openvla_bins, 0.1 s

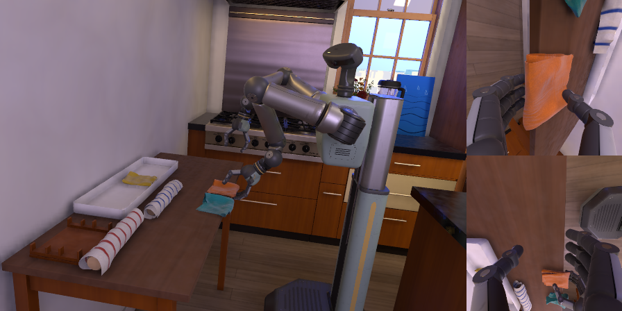R 8 -48 1720, -29 94 20, 95 31 -8, 70, tips 0 -45 145, 23 43 146, 0 43 146, -23 43 147. L -9 146 1481, -77 58 28, -62 -78 -11, 59, tips 0 40 145, 23 -37 146, 0 -37 146, -23 -38 147. Base. Camera 545, 8 -96 -27

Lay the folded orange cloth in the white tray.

128 128 128 128 128 128 142 128 128 128 128 128 128 128 128 128 128 128 128 127 126 127 128 128 128 120 128 128 128 128 128 128 128 128 128 128 128 128 128 128 128
